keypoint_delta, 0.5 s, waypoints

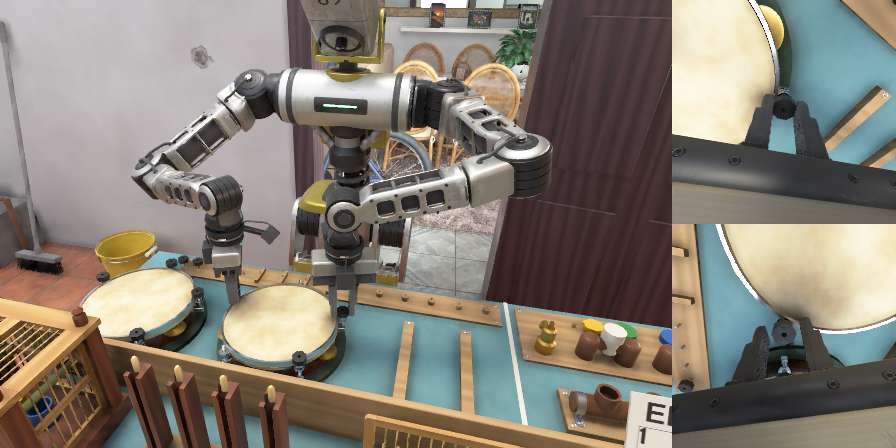R -201 519 665, 0 100 0, 18 0 -98, 33. L 15 519 611, 0 100 0, 100 0 9, 22. Base. Camera 1398, 0 48 88, 100 0 0

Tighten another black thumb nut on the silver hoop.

R499499500459501460544500540 L500500500468500478532500522 B500500500
